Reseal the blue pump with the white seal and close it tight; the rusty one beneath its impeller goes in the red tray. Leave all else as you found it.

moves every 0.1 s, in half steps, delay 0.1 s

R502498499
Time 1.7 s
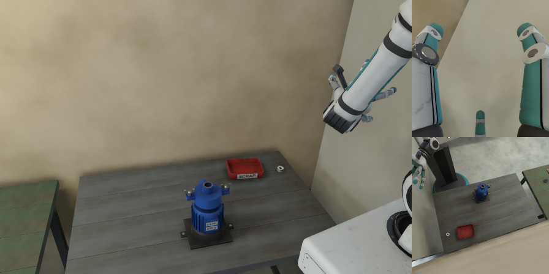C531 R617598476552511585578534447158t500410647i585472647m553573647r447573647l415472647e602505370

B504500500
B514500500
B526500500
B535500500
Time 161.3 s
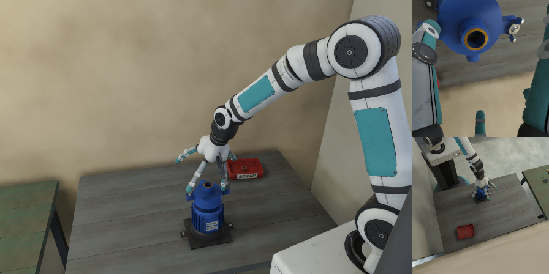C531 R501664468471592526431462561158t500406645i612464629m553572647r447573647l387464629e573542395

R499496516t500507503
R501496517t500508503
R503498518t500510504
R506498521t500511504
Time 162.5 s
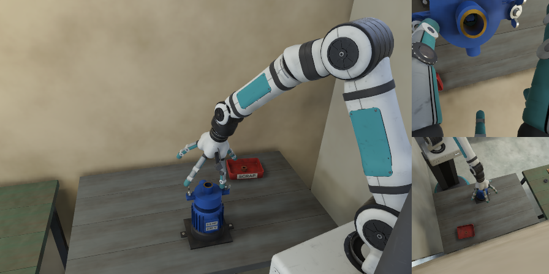C531 R501664472471593524437462568158t500405644i612464629m553572647r447573647l387464629e573543398

Rt500520507
Rt500521507
Rt500521507
Rt500522507
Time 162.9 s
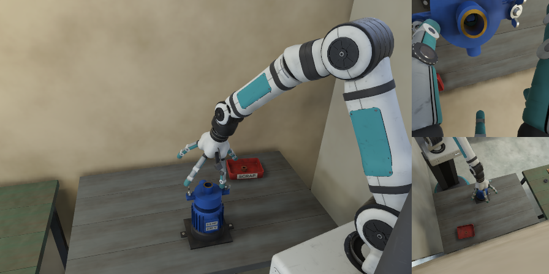C531 R501664472471593524437463568158t500406645i612464629m553572647r447573647l387464629e573543398

hold
R508496528t500522507
R509496532t500523507
R509496532
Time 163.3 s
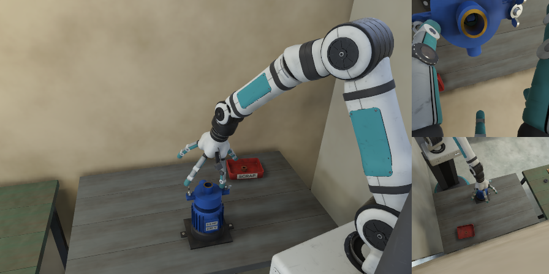C531 R501665472471593524438463569158t500406645i612464629m553572647r447573647l387464629e573543398

Rt500524507
Rt500525507
Rt500526507
hold
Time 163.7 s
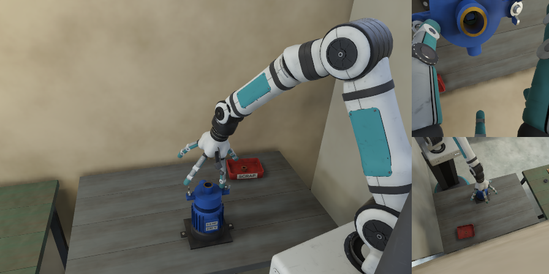C531 R502665472471593524439463570158t500406645i612464629m553572647r447573647l387464629e573543399

Rt500527507
R508494528t500527507
R511494533t500528507
R512494537
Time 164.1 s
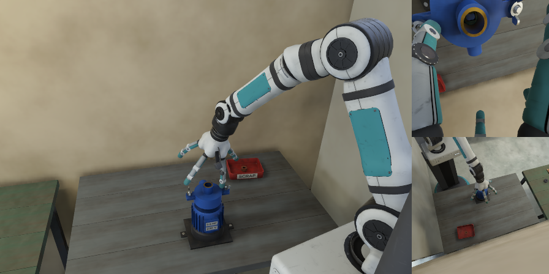C531 R502665472471593523439464571158t500406645i612464629m553572647r447573647l387464629e573543399

R512494537t500528507
Rt500529507
hold
Rt500530507
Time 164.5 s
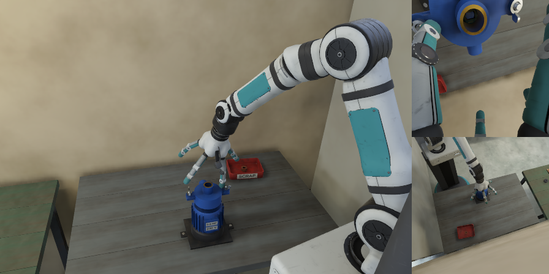C531 R502665473471593523441464572158t500406645i612464629m553572647r447573647l387464629e573543399

hold
Rt500531507
R507494531
R504494522t500531507
R498498501
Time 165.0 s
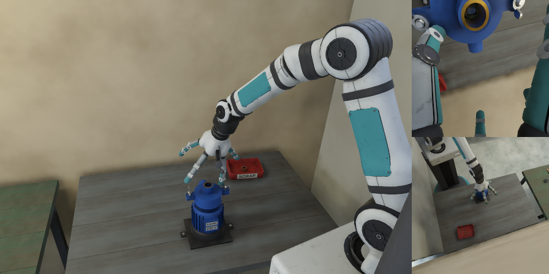C531 R502664475471593524440463571158t500416649i612464629m553572647r447573647l387464629e573543400

R492498485t500509502
R482498463t500482497
R485486464t500476495
R494476477t500481495
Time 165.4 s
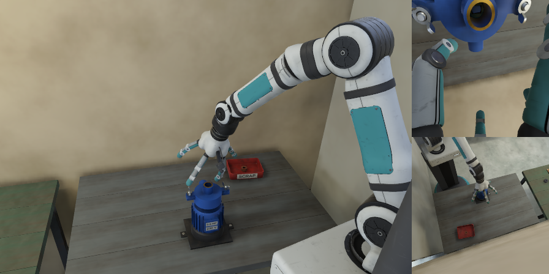C531 R501664473471592526433461563151t500429652i612464629m553572647r447573647l387464629e573543398

R503460488
R510450488
R523450471501500502500
R536456450503500503500
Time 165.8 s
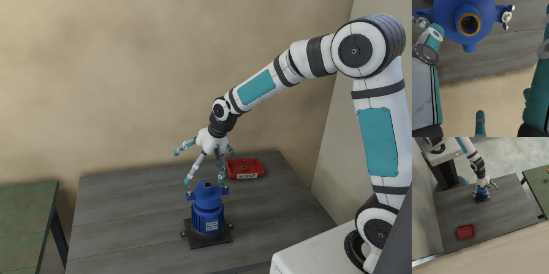C531 R500657469471592526431461561158t500411647i612464629m553572647r447573647l387464629e576540392

R548456431503500505500
R554454422503502505500
R553456426503502503500
R545462438503500503500
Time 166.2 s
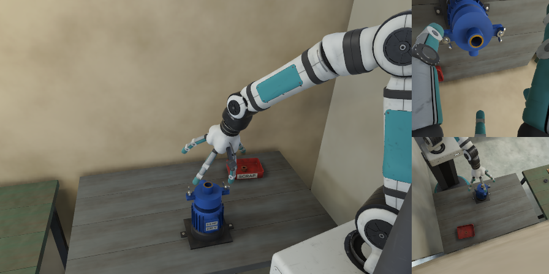C531 R509648455468590529433457561158t500410647i612464629m553572647r447573647l387464629e589534378

R533474458501500502500
R522484475
R510492488500500500500
hold
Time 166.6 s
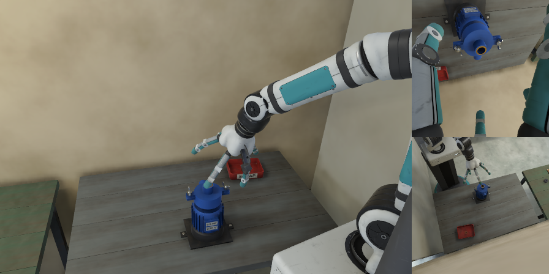C531 R516642445466589531434455560158t500410647i612464629m553572647r447573647l387464629e601533367

hold
hold
hold
hold
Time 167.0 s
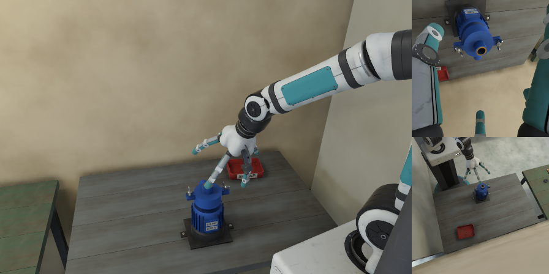C531 R516641445467589531434455560158t500410647i612464629m553572647r447573647l387464629e601533367

hold
hold
hold
hold
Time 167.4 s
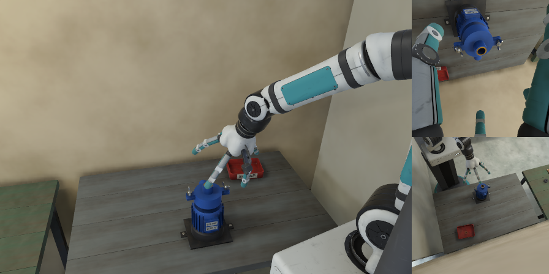C531 R516641445467589531434455560158t500410647i612464629m553572647r447573647l387464629e601533367

hold
hold
hold
hold
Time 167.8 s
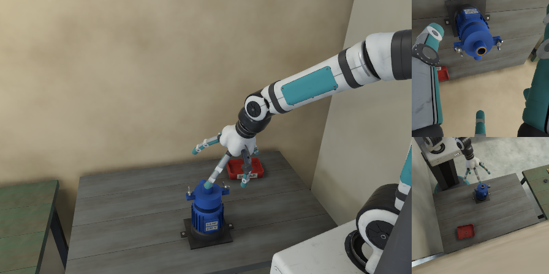C531 R516641445467589531434455560158t500410647i612464629m553572647r447573647l387464629e601533367

done
